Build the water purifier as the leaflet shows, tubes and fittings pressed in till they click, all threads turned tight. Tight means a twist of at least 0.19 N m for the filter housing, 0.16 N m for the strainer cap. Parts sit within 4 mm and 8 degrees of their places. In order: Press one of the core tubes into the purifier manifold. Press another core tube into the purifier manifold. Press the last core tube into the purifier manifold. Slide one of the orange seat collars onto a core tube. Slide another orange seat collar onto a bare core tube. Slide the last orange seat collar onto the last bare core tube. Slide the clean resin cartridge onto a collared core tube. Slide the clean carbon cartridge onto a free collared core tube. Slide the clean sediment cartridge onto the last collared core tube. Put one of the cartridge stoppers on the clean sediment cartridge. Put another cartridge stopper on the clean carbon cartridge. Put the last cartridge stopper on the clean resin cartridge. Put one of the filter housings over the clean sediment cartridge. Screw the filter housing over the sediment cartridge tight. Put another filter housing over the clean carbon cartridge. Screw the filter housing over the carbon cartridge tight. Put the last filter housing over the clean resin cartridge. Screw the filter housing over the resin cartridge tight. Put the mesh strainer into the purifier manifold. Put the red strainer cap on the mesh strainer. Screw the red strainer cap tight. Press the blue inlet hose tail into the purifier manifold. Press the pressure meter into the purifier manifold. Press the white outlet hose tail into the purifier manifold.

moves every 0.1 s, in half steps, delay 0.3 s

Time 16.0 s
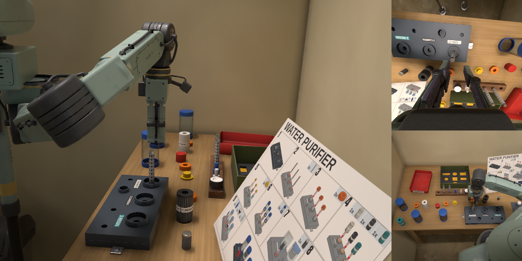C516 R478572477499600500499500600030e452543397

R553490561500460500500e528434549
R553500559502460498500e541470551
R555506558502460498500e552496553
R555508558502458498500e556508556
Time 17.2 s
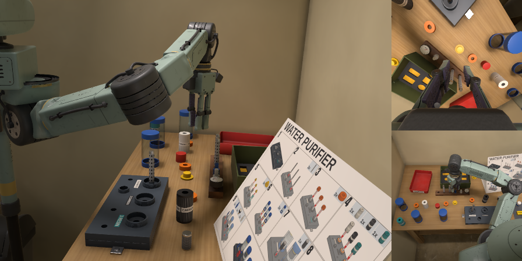C516 R506572507499600499433500574030e477537426

R542512545500468498500
R532514536502474498500e528546545
R520514527502482498500e534588546
R511516516e529594541
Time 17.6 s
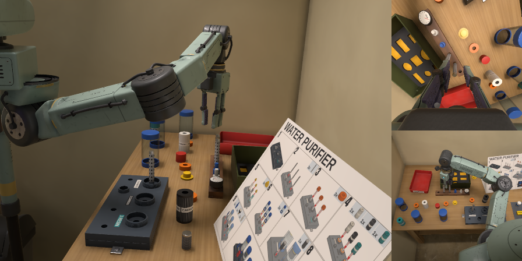C516 R517573519499600500415499553030e484539439

R506516507e515560523
R502510502
hold
hold
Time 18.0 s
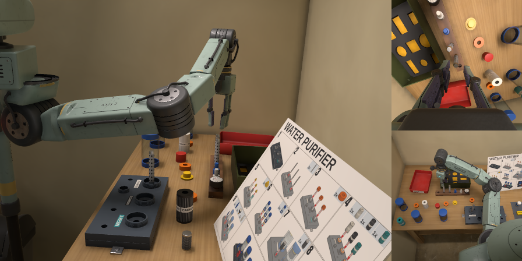C516 R521576525499600500409500541030e490552449

hold
hold
hold
hold
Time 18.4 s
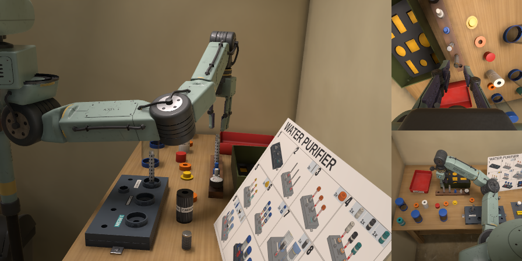C516 R522577525500600500409500541030e490555450

R500516500
R500528500500498500500
R500524500e502524500
hold
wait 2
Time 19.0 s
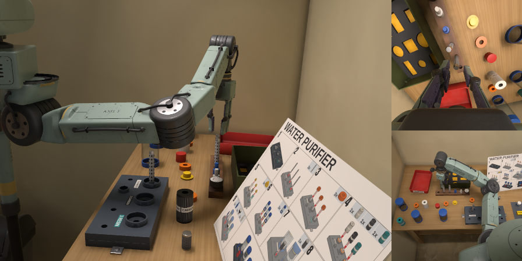C516 R522581525500600500408500540030e490558449

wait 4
R500480500e498482500
R498458500e496462501
R498448500500502500500e494452501
R498464500
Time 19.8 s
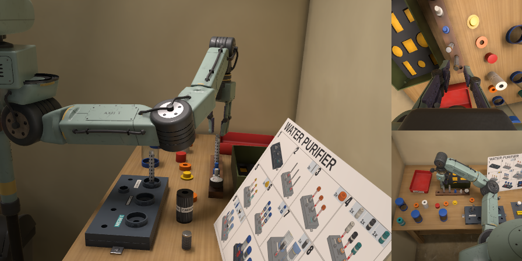C516 R522581525500600500408500540030e491559449

hold
hold
hold
hold
